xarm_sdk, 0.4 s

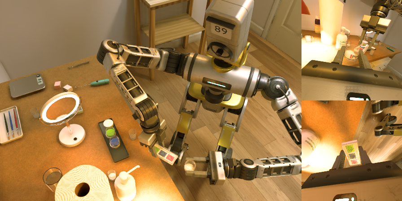R 426 -133 859, 5 24 -97, -98 18 0, 41. L 454 -1 868, 34 -94 0, -94 -34 0, 39. Base. Camera 902 39 1706, -61 -26 -75, -39 92 0
right.set_servo_cartesian([425.6, -132.5, 859.5, -179.8, 13.9, -100.1])
right.set_gripper_position(318)
left.set_servo_cartesian([453.7, -1.1, 867.5, 63.6, -89.9, 46.2])
left.set_gripper_position(305)
base.move(0.0, 0.0, 0.0)

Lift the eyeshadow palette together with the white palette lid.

right.set_servo_cartesian([438.5, -99.9, 929.5, -180.1, 13.8, -82.9])
right.set_gripper_position(242)
left.set_servo_cartesian([453.7, -0.9, 867.7, 67.3, -89.9, 42.5])
left.set_gripper_position(10)
base.move(-0.3, 0.0, 0.0)
